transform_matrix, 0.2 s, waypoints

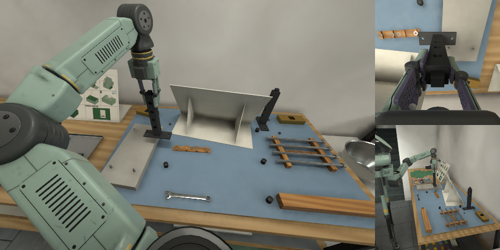R 707 157 271, 0 -1 -100, 12 99 -1, 30. Base. Camera 241 3 556, 75 3 -66, 3 -100 0
matrix: -0.993 0.117 -0.004 0.707 0.117 0.993 -0.006 0.157 0.003 -0.006 -1.000 0.271; gripper: 0.030
base: 0.000 0.000 0.000

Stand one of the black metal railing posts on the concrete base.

matrix: -0.992 0.125 -0.005 0.723 0.125 0.992 0.000 0.205 0.005 0.000 -1.000 0.268; gripper: 0.000
